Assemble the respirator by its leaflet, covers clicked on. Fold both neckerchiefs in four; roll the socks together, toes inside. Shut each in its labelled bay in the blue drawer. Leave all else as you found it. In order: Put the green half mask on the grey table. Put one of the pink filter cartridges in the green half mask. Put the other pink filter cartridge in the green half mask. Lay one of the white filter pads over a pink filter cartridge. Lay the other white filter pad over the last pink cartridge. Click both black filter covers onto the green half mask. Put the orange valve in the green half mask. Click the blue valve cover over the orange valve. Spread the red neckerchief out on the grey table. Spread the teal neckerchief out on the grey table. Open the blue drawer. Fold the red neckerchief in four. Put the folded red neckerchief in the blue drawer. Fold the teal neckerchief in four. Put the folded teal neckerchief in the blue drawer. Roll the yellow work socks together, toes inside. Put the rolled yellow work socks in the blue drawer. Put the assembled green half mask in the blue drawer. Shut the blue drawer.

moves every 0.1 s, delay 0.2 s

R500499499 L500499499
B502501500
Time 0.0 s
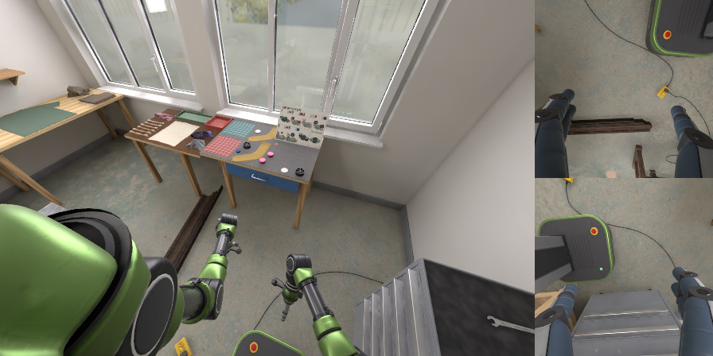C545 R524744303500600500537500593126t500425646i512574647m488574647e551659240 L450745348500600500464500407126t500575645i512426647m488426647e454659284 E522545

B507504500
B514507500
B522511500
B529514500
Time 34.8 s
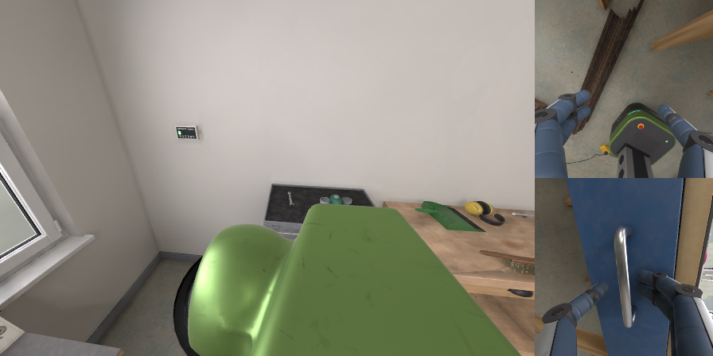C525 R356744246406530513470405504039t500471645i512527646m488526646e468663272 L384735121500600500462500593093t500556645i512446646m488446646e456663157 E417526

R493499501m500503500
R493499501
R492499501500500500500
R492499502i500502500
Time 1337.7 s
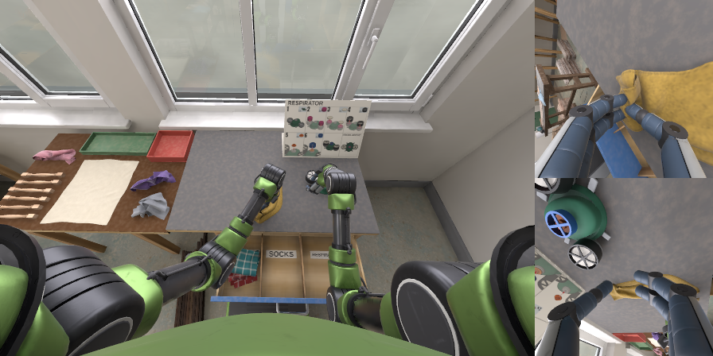C557 R547677359473593525462514408029t500476645i512522647m488523647e553657247 L485700335446574461561567543000t500510644i512496646m488497647e460650275 E500557

L501504501
hold
hold
hold
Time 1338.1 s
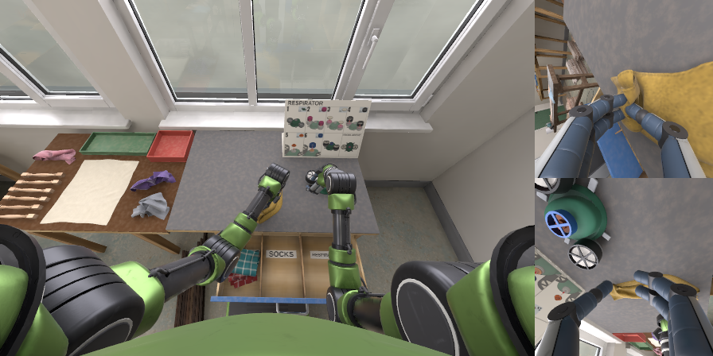C557 R549678357473593525463514408029t500476645i512522647m488523647e556657245 L488702333443571459557571542000t500510644i512496646m488497647e465650275 E500557

L501501500501500498500t500477487
L503502501503500496500t500484492i500510494m500512493
L503502502505500492500t500498498i500497499m500497498
L503502501508500489500t500508501i500487501m500486500
L501502501510500486500t500510502i500486501m500485500
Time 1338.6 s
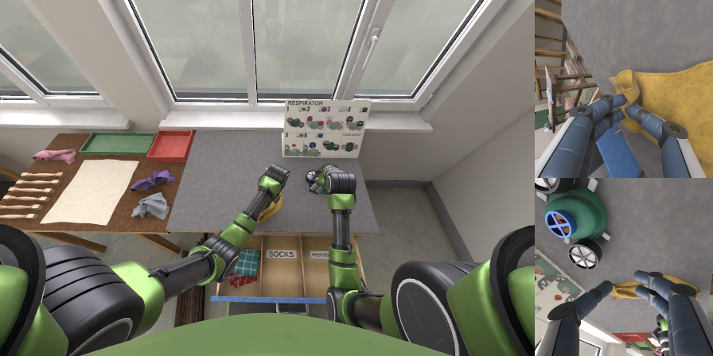C557 R547677359473593525462514408029t500476645i512522647m488523647e553657247 L486702336444573461559568542000t500510644i512495646m488496647e461650277 E500557

L501501500511500484500t500511502i500487501m500486500
L501500500512500483500t500505501m500494500
L501499500512500483500i500499500m500499500
L501499500512500483500m500499500
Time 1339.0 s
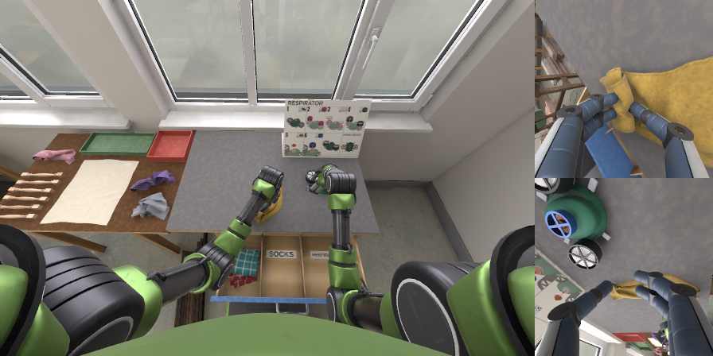C557 R549678357473593525463514408029t500476645i512522647m488523647e556657245 L490703334457585469569552550021t500519645i512481647m488481646e458653266 E500557

L500499500512500483500t500495499i500505499m500503500
L500498499511500484500t500490497i500508498m500506499
L499497499511500485500t500489496i500509497m500508498
L499498499509500487500t500493498i500506499
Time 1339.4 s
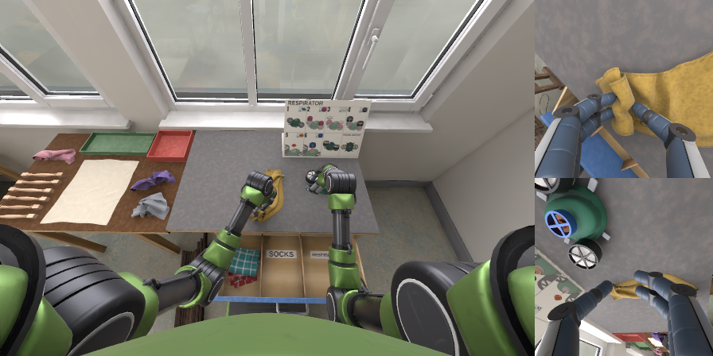C557 R547677359473593525462514408029t500476645i512522647m488523647e553657247 L488703338475595483578530555018t500517645i512482646m488481646e449655260 E500557

L499498498508500489500t500499500i500502500m500502500
L499499498505500493500t500502502i500500501
L499499499m500499501
Lt500502501i500499501
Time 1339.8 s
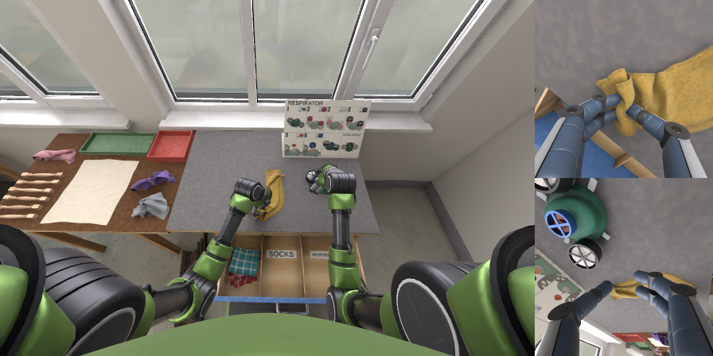C557 R547677359473593525462514408029t500476645i512522647m488523647e553657247 L488702338490599493581512557007t500511643i512488645m488486645e445656253 E500557

hold
hold
hold
L498497497498500503500t500503501i500498501m500498501
L497495496496500507500t500512501i500489501m500489501
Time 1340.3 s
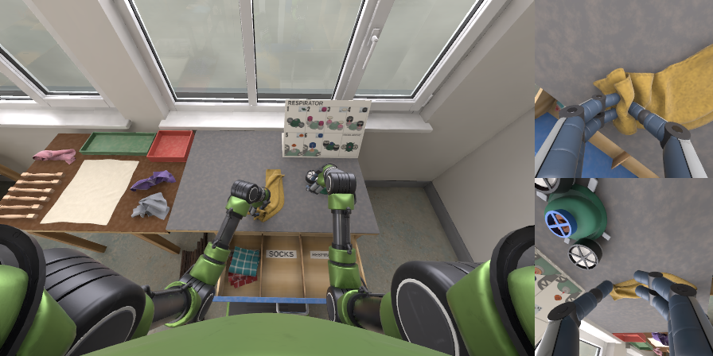C557 R547677359473593525462514408029t500476645i512522647m488523647e553657247 L488702338492599494581510557010t500513644i512486646m488486646e445656252 E500557

L497494497493499510500t500521501i500480500m500481501
L498494498492499511500t500521500i500479500m500480500
L498495499494500509500
L498496498t500507500
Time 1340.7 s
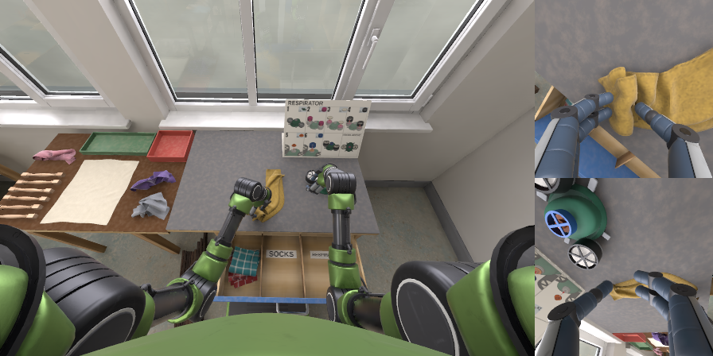C557 R547677359473593525462514408029t500476645i512522647m488523647e553657247 L487701337482598488579522557044t500531646i512470647m488470647e447656256 E500557

L497497497499500501500
L496497496501500498500
L495499496504500495500
L495500496506500492500
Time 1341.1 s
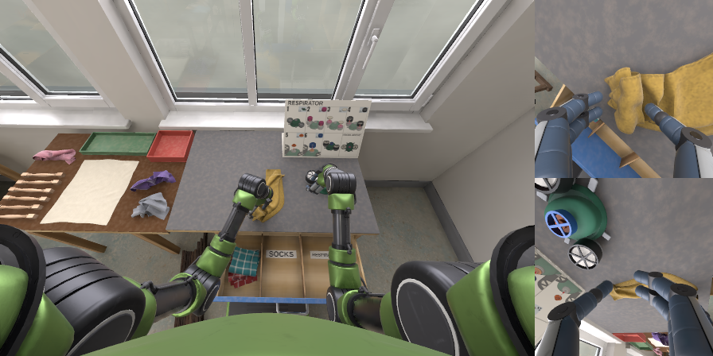C557 R549678357473593525463514408029t500476645i512522647m488523647e556657245 L489700334479597485578526557057t500538646i512463647m488463647e451656255 E500557

L495502495508500489500
L494503495509500487500
L494504495510500486500
L494504495510500486500
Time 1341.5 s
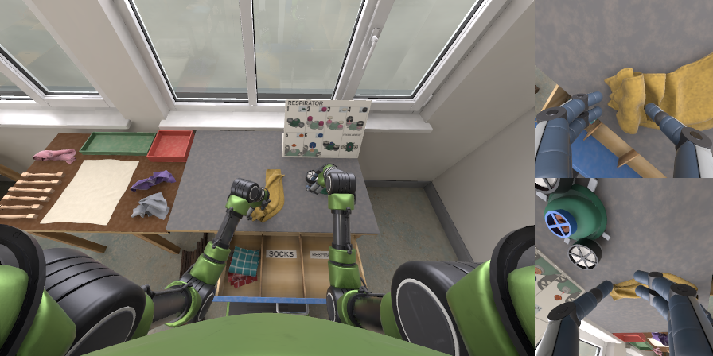C557 R547677359473593525462514408029t500476645i512522647m488523647e553657247 L485700335490599493581512558058t500538646i512463647m488463647e444656250 E500557

L495505496510500486500
L496506496510500486500
L497505497510500487500
L498504498509500489500
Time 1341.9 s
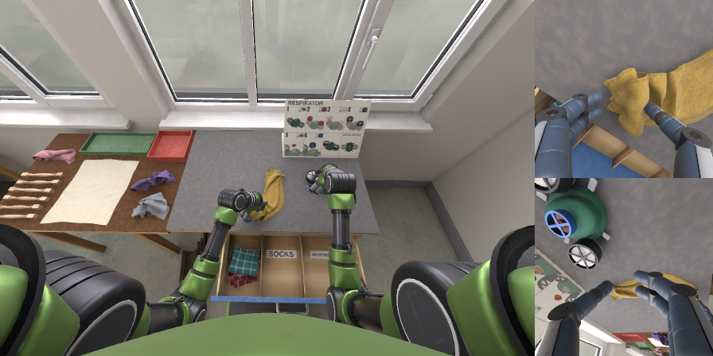C557 R547677359473593525462514408029t500476645i512522647m488523647e553657247 L484702334507600504581492558058t500538646i512463647m488463647e440656240 E500557

L499503499507500492500
L499502499504500494500
hold
hold
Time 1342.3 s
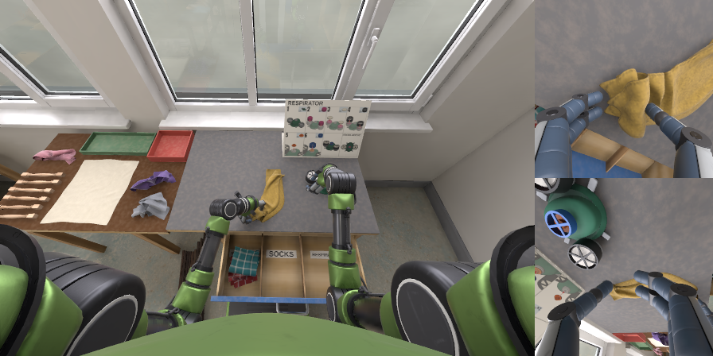C557 R547677359473593525462514408029t500476645i512522647m488523647e553657247 L484703334518598513580478556058t500538646i512463647m488463647e439656233 E500557

hold
hold
L502495501500499501500t500492500i500509500m500508500
L505490503499499502500t500488500i500512500m500512500
L506487504499500502500t500488500i500512500m500512500
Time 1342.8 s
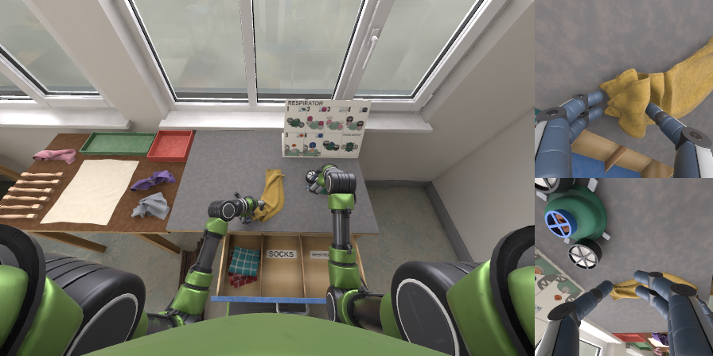C557 R547677359473593525462514408029t500476645i512522647m488523647e553657247 L484704334519597513579477556057t500538646i512463647m488463647e439655233 E500557

L506487503498500503500t500496499i500503499m500503499
L503487502498500503500t500488496i500510497m500509497
L501486500497500503500t500497499i500503499m500502499
L498488497497500503500t500489497i500509498m500508498
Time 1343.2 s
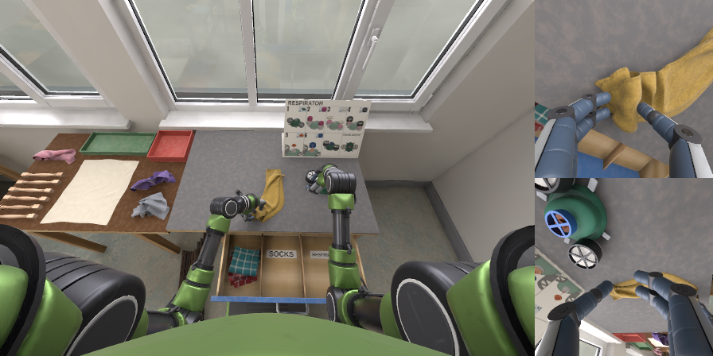C557 R547677359473593525462514408029t500476645i512522647m488523647e553657247 L485700336516598512580480557035t500526645i512474646m488474646e440656236 E500557

L497490496497500504500t500503502i500498502m500499502
L495494494498500504500t500497500i500502500m500502500
L494497493498500504500t500506502i500496501m500498501
L492500491497500504500m500499501
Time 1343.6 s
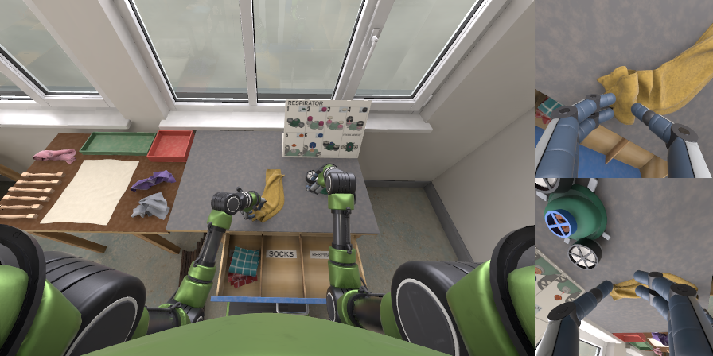C557 R547677359473593525462514408029t500476645i512522647m488523647e553657247 L485696335512599509580485558023t500520644i512480646m488479646e440656238 E500557

L491501491497500503500
L491502492498500503500
L493505494
L494507495499500502500
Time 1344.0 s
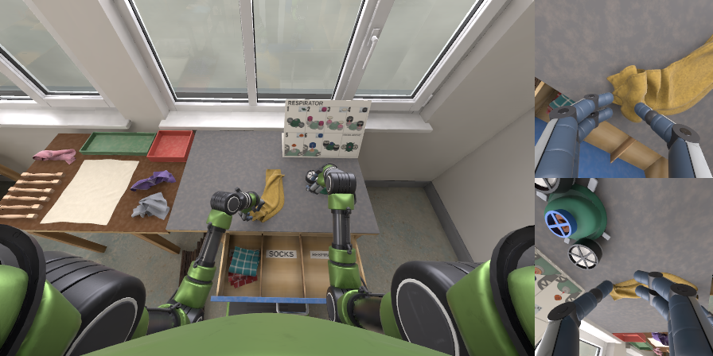C557 R547677359473593525462514408029t500476645i512522647m488523647e553657247 L482696332508600506581490558030t500524645i512477646m488477647e440656237 E500557

L495509496
L495509496
L496509496
L496508496
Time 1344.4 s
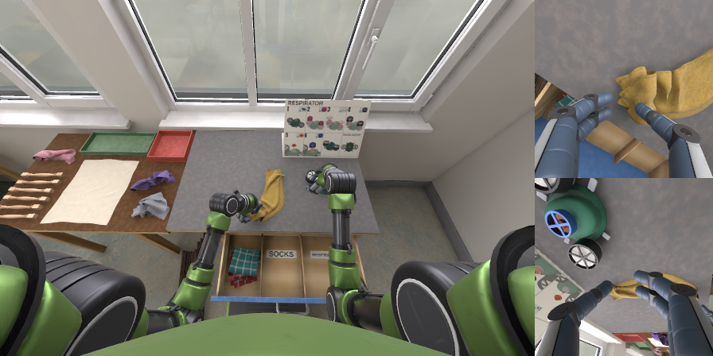C557 R547677359473593525462514408029t500476645i512522647m488523647e553657247 L480699331506600504581493558030t500524645i512477646m488477647e440656235 E500557

L496508497
hold
hold
hold
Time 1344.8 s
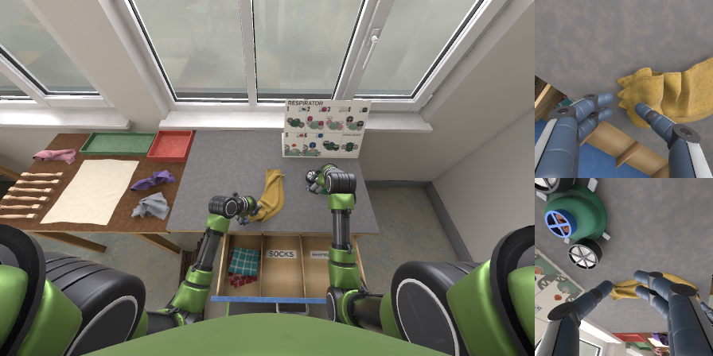C557 R547677359473593525462514408029t500476645i512522647m488523647e553657247 L479701330506600504581493558030t500524645i512477646m488477647e439656234 E500557

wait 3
L499500498
L497501497
L496501496500501500500
L495501495
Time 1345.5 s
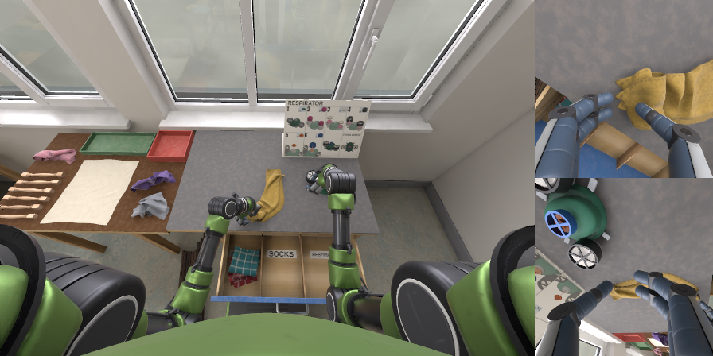C557 R547677359473593525462514408029t500476645i512522647m488523647e553657247 L478702330506600505581493558030t500524645i512477646m488477647e439656234 E500557

L495502495
L494503495
L494503495
L494503495
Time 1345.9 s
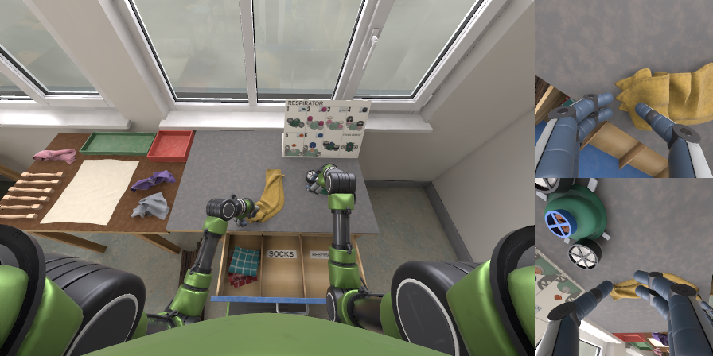C557 R547677359473593525462514408029t500476645i512522647m488523647e553657247 L476703328506600504582493557030t500524645i512477646m488477647e439655232 E500557

L495503496
L495503496
L496503496
L496503496
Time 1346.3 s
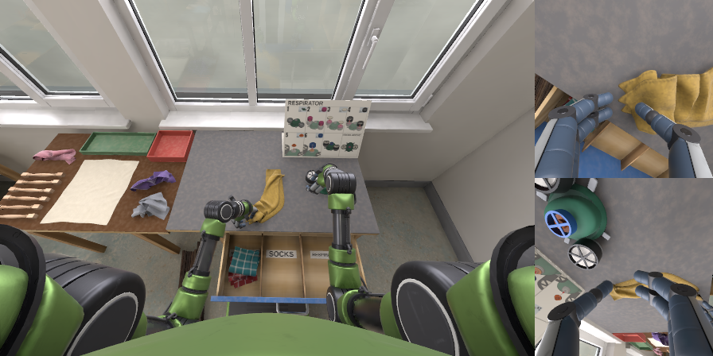C557 R547677359473593525462514408029t500476645i512522647m488523647e553657247 L474704327506600504582493557030t500524645i512477646m488477647e439655230 E500557

L496503496
L496503497
L497504497
L498504498
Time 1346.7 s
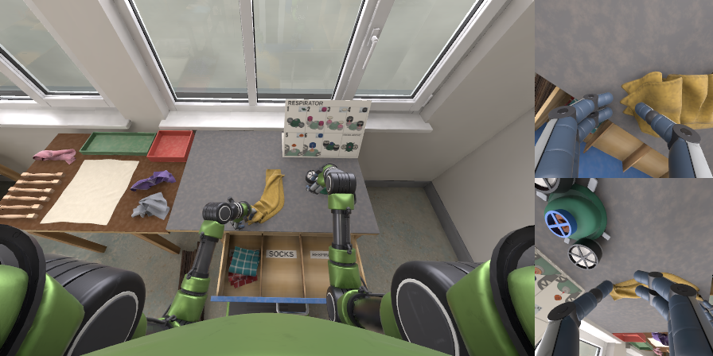C557 R547677359473593525462514408029t500476645i512522647m488523647e553657247 L473705326506600504581493557030t500524645i512477646m488477647e439655229 E500557

hold
Lm500499500
L500499500
Li500500501
hold
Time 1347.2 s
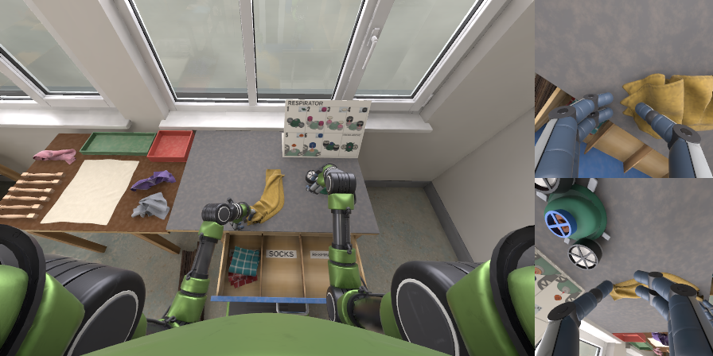C557 R547677359473593525462514408029t500476645i512522647m488523647e553657247 L473706326506600504581493558030t500524645i512477646m488478646e439655229 E500557

L500500499
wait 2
L501500499499500501500t500499501
L501501499498500502500
L501502500497500503500
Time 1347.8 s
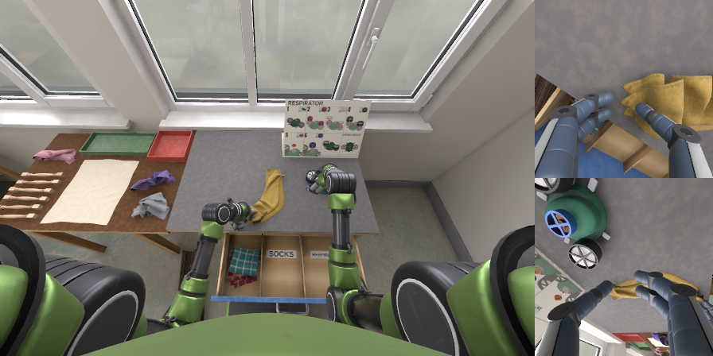C557 R547677359473593525462514408029t500476645i512522647m488523647e553657247 L473706326506600504582493557030t500524645i512477647m488477646e439655229 E500557

L501502500497500503500
L500502499498500503500
Lt500501500
hold
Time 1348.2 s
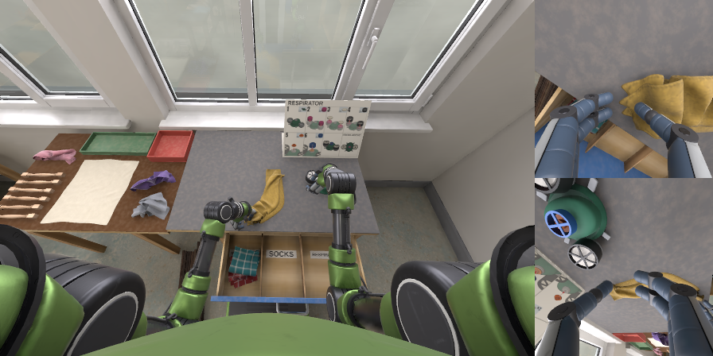C557 R547677359473593525462514408029t500476645i512522647m488523647e553657247 L473706326503600502582497558029t500523646i512477647m488477646e439655231 E500557

hold
Lt500501500
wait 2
Lt500496500i500506499m500504500
hold
Lt500496500i500506500m500504500
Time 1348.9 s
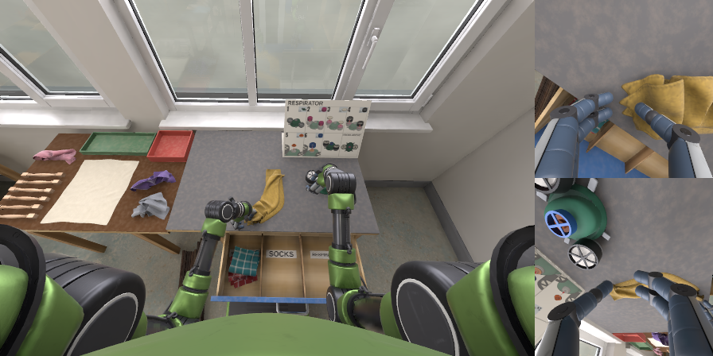C557 R547677359473593525462514408029t500476645i512522647m488523647e553657247 L473706326502600501582498557028t500523645i512478647m488478646e439655231 E500557

Lt500496500i500505500m500504500
Lt500496500i500504500m500504500
Lt500496500i500505500m500504500
Lt500496500i500505500m500504500
